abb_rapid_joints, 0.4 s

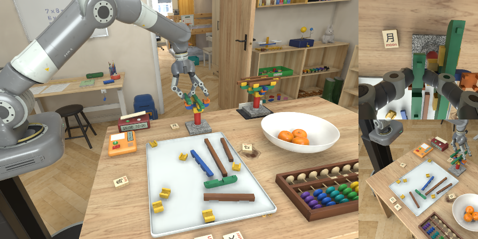R joints 5 47 31 73 -48 76 22, 721 141 190, 5 -2 -100, 96 -27 5, 10, tips 0 -18 175, 30 106 172, 0 15 177, -30 99 175. Torso joints 713. Base. Camera 276 -743 552, 37 81 -45, 89 -44 -7
MoveAbsJ [5.3,46.8,30.6,72.8,-47.6,76.3,21.7], vmax, fine, tool0;
g_MoveTo 9.7;
Set_thumb [0.0,-17.7,175.1];
Set_index [30.3,105.9,171.6];
Set_middle [0.0,15.3,177.2];
Set_ring [-30.3,98.9,175.2];
Set_torso [713.0];
Set_base [0.0,0.0,0.0];

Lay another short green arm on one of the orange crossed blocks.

MoveAbsJ [5.3,47.1,30.5,73.1,-47.6,75.4,22.2], vmax, fine, tool0;
g_MoveTo 0.0;
Set_thumb [0.0,-1.6,168.5];
Set_index [30.3,108.5,169.9];
Set_middle [0.0,-9.8,165.5];
Set_ring [-30.3,98.8,175.3];
